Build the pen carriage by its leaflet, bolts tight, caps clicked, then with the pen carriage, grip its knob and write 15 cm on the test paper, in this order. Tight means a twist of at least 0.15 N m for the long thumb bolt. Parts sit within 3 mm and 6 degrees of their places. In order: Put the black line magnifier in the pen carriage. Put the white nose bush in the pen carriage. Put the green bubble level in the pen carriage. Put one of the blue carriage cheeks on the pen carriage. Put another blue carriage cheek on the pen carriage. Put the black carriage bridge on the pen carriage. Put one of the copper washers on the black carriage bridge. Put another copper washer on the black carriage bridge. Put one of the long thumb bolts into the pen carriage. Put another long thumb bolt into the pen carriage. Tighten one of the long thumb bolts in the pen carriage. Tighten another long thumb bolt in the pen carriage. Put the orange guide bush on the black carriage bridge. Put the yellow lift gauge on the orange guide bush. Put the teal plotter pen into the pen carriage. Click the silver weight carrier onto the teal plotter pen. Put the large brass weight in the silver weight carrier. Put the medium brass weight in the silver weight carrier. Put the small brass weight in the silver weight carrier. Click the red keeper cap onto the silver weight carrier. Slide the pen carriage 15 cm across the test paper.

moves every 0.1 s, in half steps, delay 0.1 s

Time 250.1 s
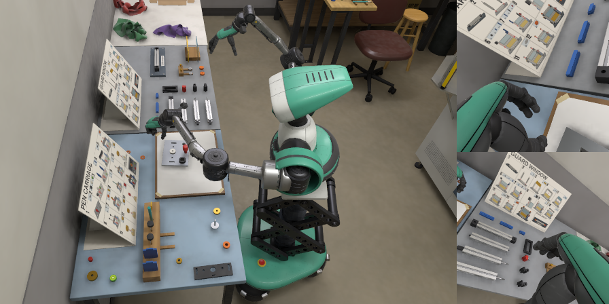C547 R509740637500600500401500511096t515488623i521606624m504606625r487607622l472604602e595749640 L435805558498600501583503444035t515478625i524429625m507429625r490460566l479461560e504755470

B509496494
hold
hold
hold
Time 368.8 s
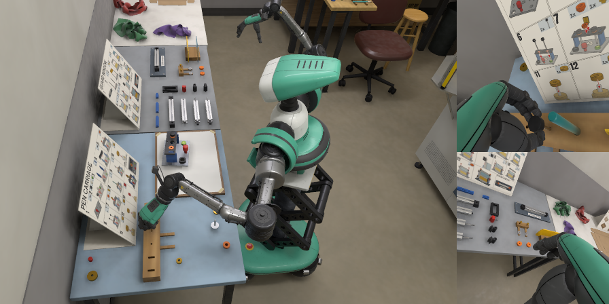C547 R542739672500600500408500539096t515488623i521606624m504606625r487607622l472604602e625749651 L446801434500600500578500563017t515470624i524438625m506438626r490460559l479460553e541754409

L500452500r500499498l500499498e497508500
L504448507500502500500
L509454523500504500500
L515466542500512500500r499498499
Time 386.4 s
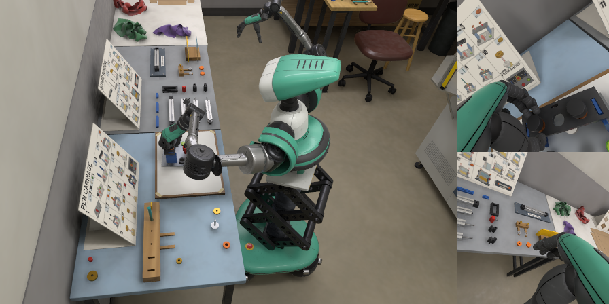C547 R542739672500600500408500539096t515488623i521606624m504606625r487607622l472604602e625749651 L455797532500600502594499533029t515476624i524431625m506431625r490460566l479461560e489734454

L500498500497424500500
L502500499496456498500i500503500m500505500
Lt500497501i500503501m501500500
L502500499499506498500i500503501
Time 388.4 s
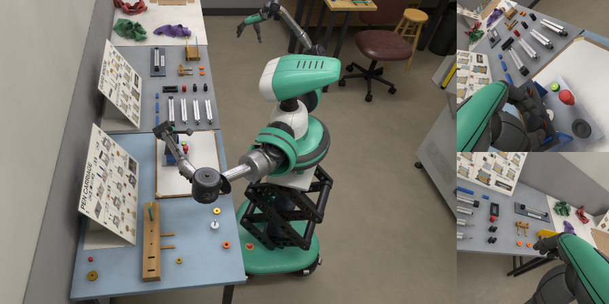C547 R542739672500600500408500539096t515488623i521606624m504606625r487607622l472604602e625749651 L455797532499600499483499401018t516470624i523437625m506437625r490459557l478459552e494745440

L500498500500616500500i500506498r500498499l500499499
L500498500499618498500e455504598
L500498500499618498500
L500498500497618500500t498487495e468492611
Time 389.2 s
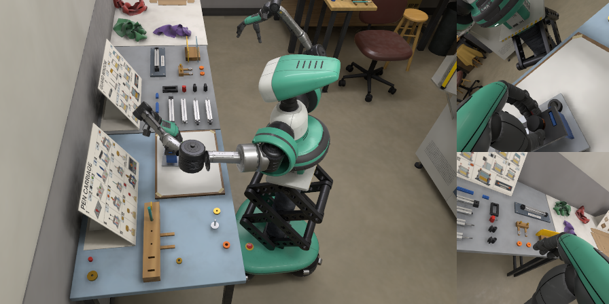C547 R542739672500600500408500539096t515488623i521606624m504606625r487607622l472604602e624749651 L455797532501600501400501496018t516470623i524437625m507437625r490457556l478458551e482746471

hold
hold
Lt499492498i499502499m500504498
L500496500498498501500t500498500i500501500m500501500
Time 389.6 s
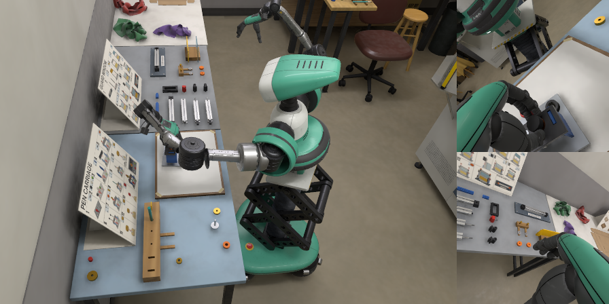C547 R542739672500600500408500539096t515488623i521606624m504606625r487607622l472604602e625749651 L455797532501600500400501501018t515470623i524437625m507437625r490457556l478458551e482746474

L500498500498490501500t500501500i500499500m500499500
L499498498500476500500t500501500i500499500m500499500
L500500497500442500500t500502500i500498500m500498500
L500500497501406502500t500502500i500497500m500498500e514498417
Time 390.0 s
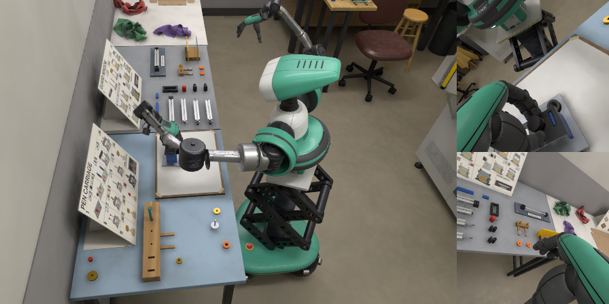C547 R542739672500600500408500539096t515488623i521606624m504606625r487607622l472604602e625749651 L455797532500600500400500490022t515472624i524436625m507435625r490457556l478458551e482746472

L500500497500386500500t500502500m500498500
L500496497502380499500i500498500m500497500r500501502l500501502
L500498497503380500500t500502500i500498500r500501504l500501503e544496392
L502498499501382502500r500503505l501502506
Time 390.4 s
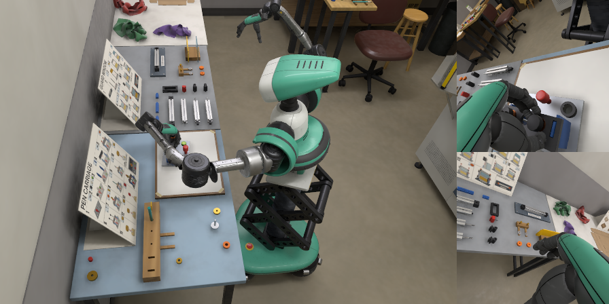C547 R542739672500600500408500539096t515488623i521606624m504606625r487607622l472604602e625749651 L454797532500600499436499423026t515474624i524433625m507432625r490458557l478459552e486746455

L502498499503386500500r500501506
L503498500503390500500r500500504l500500503
L501496502503396500500r500499503l500500502e537484451
L501498502503404500500r500500502l500500502
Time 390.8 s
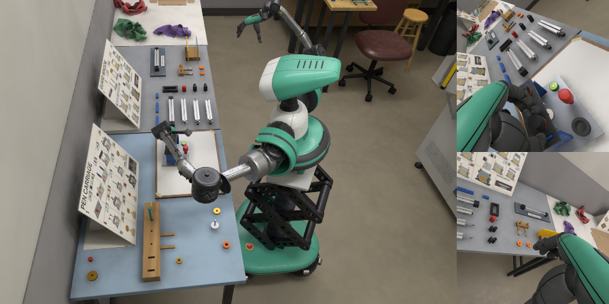C547 R542739672500600500408500539096t515488623i521606624m504606625r487607622l472604602e625749651 L455797532500600499508499400029t515475624i524432625m507431625r490459563l478460557e496745438

L503498500501408502500
L503500500500408500500r500501501
L501500502500406500500r500501501
L501500502500400500500
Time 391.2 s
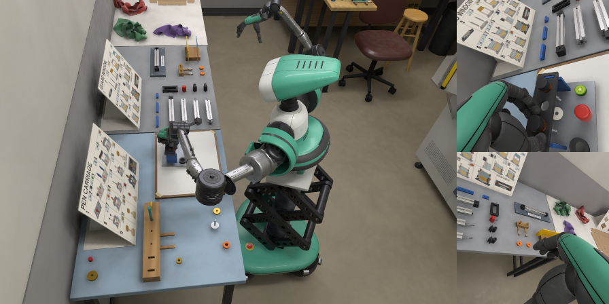C547 R542739672500600500408500539096t515488623i521606624m504606625r487607622l472604602e624749651 L455797532501600500567499426029t515475624i524431625m507431625r490460565l478460559e500742434

L501500502498390501500
L498500501497382500500
L498500501497380500500
L498500501497380500500e453474608
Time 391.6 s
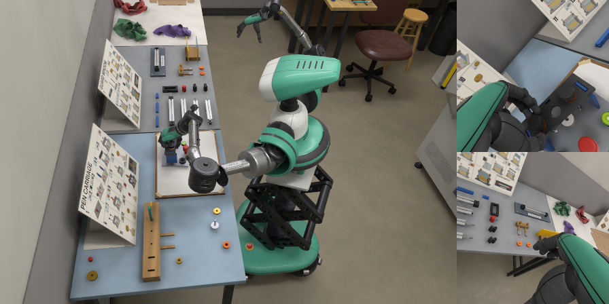C547 R542739672500600500408500539096t515488623i521606624m504606625r487607622l472604602e624749651 L455797532501600501600499493029t515475624i524431625m507431625r490460566l478460559e493738443

L499500498497382500500t500501501m500502500e462474613
L499498498496400501500t500497501i499503501m500505500
L502500499494426500500m500505500
L502502499496456498500t500494500i500505500m500505500e491498542
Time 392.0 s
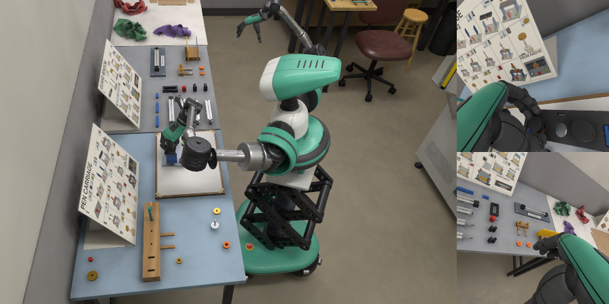C547 R542739672500600500408500539096t515488623i521606624m504606625r487607622l472604602e625749651 L454797532499600501578500562026t515474625i524433626m507434626r490460566l478460559e486734463

L500500500499480498500t500498500i500502500m500501500
L500500500500504500500t500493498i500504499m499503499
L500498500500524500500t501488497i499505499m499505498r500500497l501500498
L500500497500556500500t501486496i499506498m499507497
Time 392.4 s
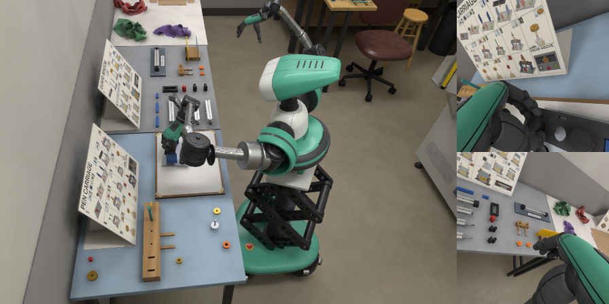C547 R542739672500600500408500539096t515488623i521606624m504606625r487607622l472604602e625749651 L455797532500600500572500569020t515471624i524437625m506437625r490460566l478460559e485733468

L500498497500588500500r500500497l501500497e522498421
L502498499500610500500m500506498r500500497
L502498499501616502500t500486496i499506498m500506498r500500497l500500498
L502498499501618502500t500485495i499507498m500507497r500500497l500500498e545528396
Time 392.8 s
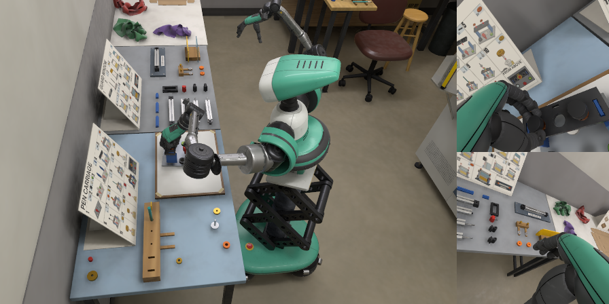C547 R542739672500600500408500539096t515488623i521606624m504606625r487607622l472604602e624749651 L455797532501600499599499516018t516470624i524437625m506438625r490460562l479460556e489734455

L502498499501618502500m500508497r500500497l500500498
L502496499501612502500l500499498
L500496500503604500500t499486496i499508498r500499498l500499498
L499496498503600500500
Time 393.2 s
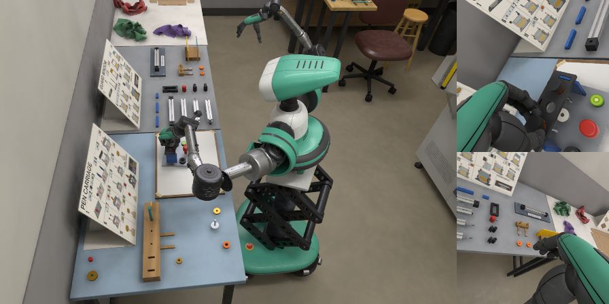C547 R542739672500600500408500539096t515488623i521606624m504606625r487607622l472604602e624749651 L455797532500600499581499442017t516469624i524437625m506438625r490460558l479460553e497740437

L499496498503596500500e508510485
L499498498503594500500r499499499l500499499
L499498498501596502500
L499498498500602500500e469526537
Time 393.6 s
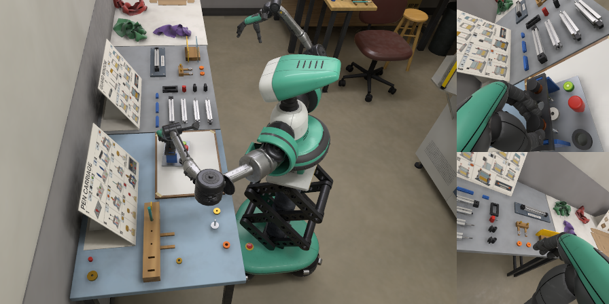C547 R542739672500600500408500539096t515488623i521606624m504606625r487607622l472604602e625749651 L455798532500600499528499404017t516469624i524437625m506438625r490459557l478459552e499743434

L499498498502608499500t499486496r500498499l500500499
L497498500502612499500
L500498500502616499500e450504590
L500498500500618500500
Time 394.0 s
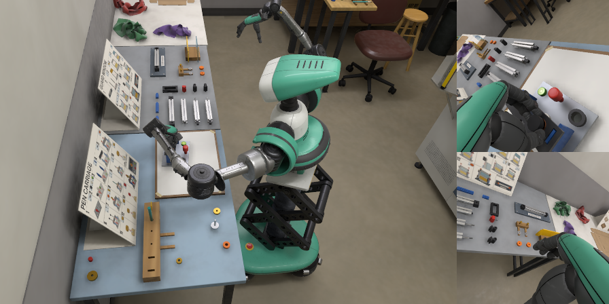C547 R542739672500600500408500539096t515488623i521606624m504606625r487607622l472604602e625749651 L454797532499600500455500411017t516469624i524437625m506437625r490457556l478458551e492747444

L500498500499618498500t498487496
L500500500499618498500e468494611
L500500500499604498500
L500498500498582501500
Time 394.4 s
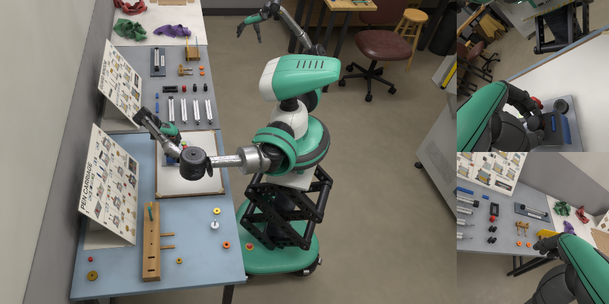C547 R542739672500600500408500539096t515488623i521606624m504606625r487607622l472604602e625749651 L454797532500600501404500471017t514469624i524437625m506437625r490457556l478458551e483747464

L500498500498552501500
Lt500488497i499506498m501508497
L500498500499506498500t500490497i499505498m501507497
Lt499492498i499504499m500506498
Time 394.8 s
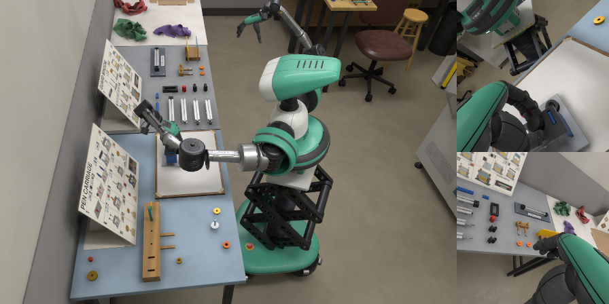C547 R542739672500600500408500539096t515488623i521606624m504606625r487607622l472604602e625749651 L455797532500600500400500502018t514470624i524438625m507437626r490457556l478458551e482747474

Lt500490497
Lt500493498i499503499m500504498
Lt500498499i500501499m500501499
L500500500500496503500t500501500i500500499m501500500
L502500499500490503500t500501500i500499500m500499500e499490493
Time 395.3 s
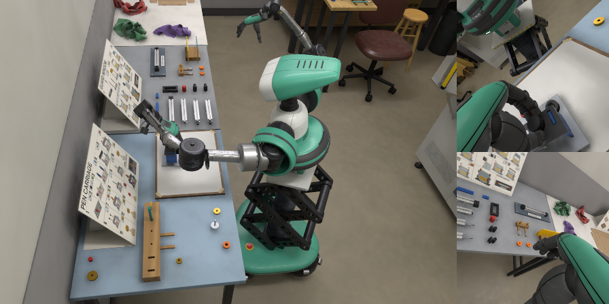C547 R542739672500600500408500539096t515488623i521606624m504606625r487607622l472604602e625749651 L454797532501600500400501502019t514471624i524437625m506436625r490457556l478458551e482747474

L502500499500476500500t500502500i500498500m500498500
L500500500502444499500t500503500i500498500m500498500
L499500498500412500500t500504500i500496500m500495500r500501502l500501501
L500498497500396500500t501503500r500500504l500501504e524502404
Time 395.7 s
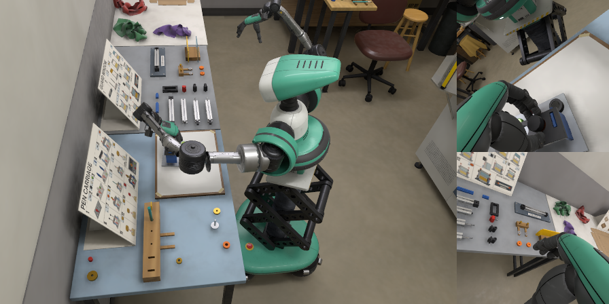C547 R542739672500600500408500539096t515488623i521606624m504606625r487607622l472604602e625749651 L454797532500600500403500475024t514474624i524434625m507434626r490457556l478458551e482746470

L500498497502392499500r500501503l500501503
L502496499503392500500t501500500i500499500r500502506l501501505e538492402
L502498499503392500500r500502505
L503498500503394500500r500501505l500500503
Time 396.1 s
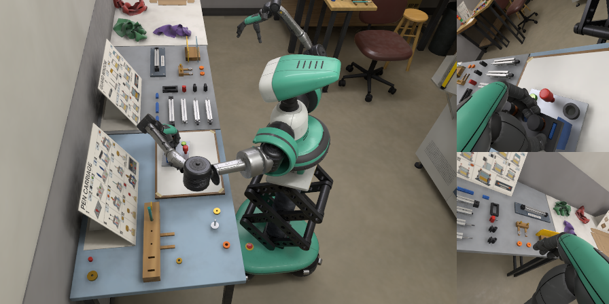C547 R542739672500600500408500539096t515488623i521606624m504606625r487607622l472604602e625749651 L454797532500600499445499416030t515476624i524432625m506430626r490459562l478460556e488746451

L503500500503394500500r500500502l500500502e546490427
L501496502503398500500r500500502
L503496500503400500500
L503498500501404502500l501500501
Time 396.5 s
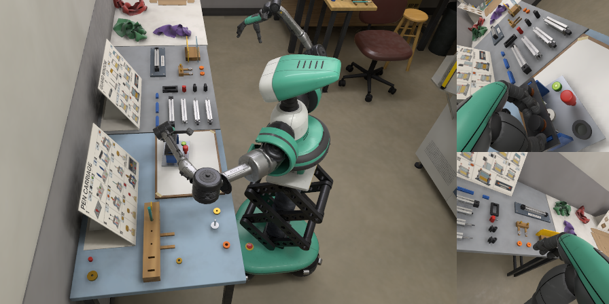C547 R542739672500600500408500539096t515488623i521606624m504606625r487607622l472604602e625749651 L454797532501600499523499403030t515476624i524431625m506430626r490460566l478460558e498744435

L504498502500408500500
L501500502500406500500e500482506
L501500502500402500500
L500500503498398501500l500501501
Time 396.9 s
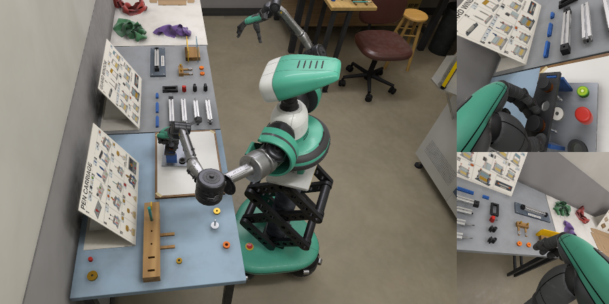C547 R542739672500600500408500539096t515488623i521606624m504606625r487607622l472604602e625749651 L455797532501600500572499431030t515476624i524431625m506430626r490460566l479460559e499742434

L498500501498396501500e464470562
L498500501498394501500
L499500498497392500500e458466593
L500500500497392500500
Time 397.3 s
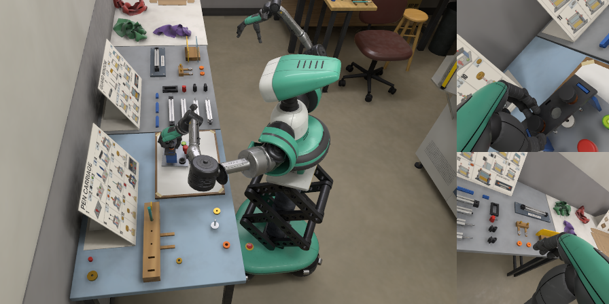C547 R542739672500600500408500539096t515488623i521606624m504606625r487607622l472604602e625749651 L455797532500600501600500496030t515476624i524431625m506430626r490460566l479461560e493737444

L500500500497392500500
L500500500497404500500t500495500i500504500m500506499e471494590
L500500500496424498500
L500500500496452498500i500504500m500505500
